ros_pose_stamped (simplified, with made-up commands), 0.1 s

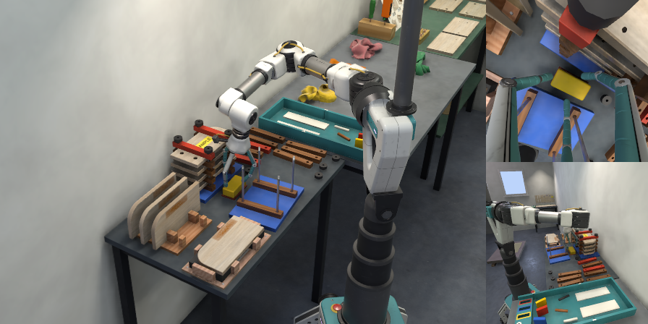R 467 -284 69, 14 -10 -98, -57 -82 0, 68, tips 0 -40 200, 35 20 199, -36 20 199. Base. Camera 608 1574 1437, -8 -82 -57, -100 10 0
pose: {position: {x: 0.4673, y: -0.2836, z: 0.0692}, orientation: {x: 0.950, y: -0.299, z: 0.085, w: 0.027}}
gripper: {position: 0.0684}
thumb: {thumb_x: 0.0000, thumb_y: -0.0403, thumb_z: 0.1997}
index: {index_x: 0.0353, index_y: 0.0199, index_z: 0.1993}
middle: {middle_x: -0.0357, middle_y: 0.0203, middle_z: 0.1991}
base: {forward: 0.0000, left: 0.0000, turn_left: 0.000}

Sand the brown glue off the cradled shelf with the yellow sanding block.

pose: {position: {x: 0.4674, y: -0.2826, z: 0.0630}, orientation: {x: 0.950, y: -0.299, z: 0.085, w: 0.027}}
thumb: {thumb_x: 0.0000, thumb_y: -0.0405, thumb_z: 0.1997}
index: {index_x: 0.0353, index_y: 0.0199, index_z: 0.1992}
middle: {middle_x: -0.0354, middle_y: 0.0202, middle_z: 0.1991}
base: {forward: 0.0001, left: -0.0001, turn_left: 0.000}
